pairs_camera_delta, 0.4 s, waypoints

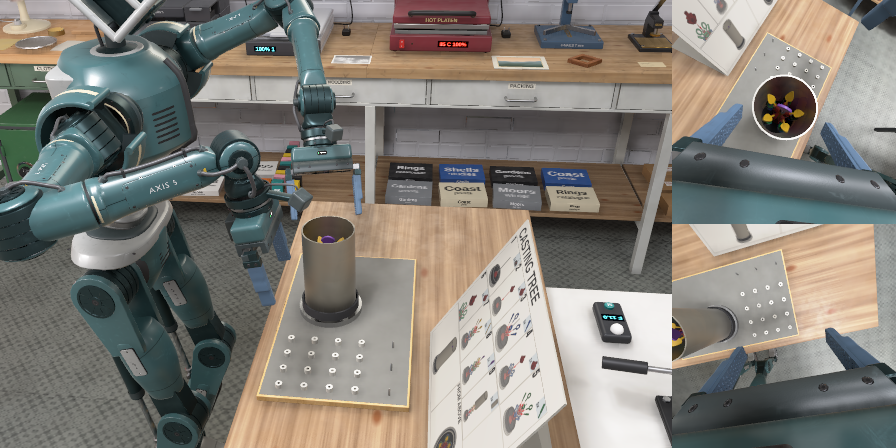R -95 79 1071, 23 85 48, -13 51 -85, 110. L -18 -24 1285, 9 99 -4, -99 9 -11, 110. Base. Camera 866, -2 -85 -52

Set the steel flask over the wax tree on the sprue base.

R: position x=+0 y=+0 z=+0 | L: position x=-6 y=-66 z=-11 rotation rx=+0.1 ry=+0.0 rz=+0.1 | base forward=+0 left=+0 turn_left=+0.0
